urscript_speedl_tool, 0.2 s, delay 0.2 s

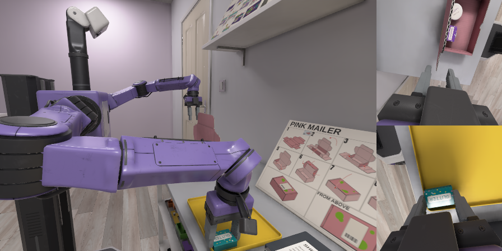R 83 334 388, -8 98 19, 95 1 31, 61. L 33 131 1052, 4 99 -13, -95 0 -32, 35. Base. Camera 362, 0 16 99, 100 0 0

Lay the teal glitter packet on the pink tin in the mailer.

speedl(in_tool([0.021, 0.002, -0.093, 0.00, 0.00, 0.00]), a=5) # right
rq_move(106) # right
speedl(in_tool([0.000, 0.000, 0.000, 0.00, 0.00, 0.00]), a=5) # left
rq_move(159) # left
set_base([0.000, 0.000, 0.00])
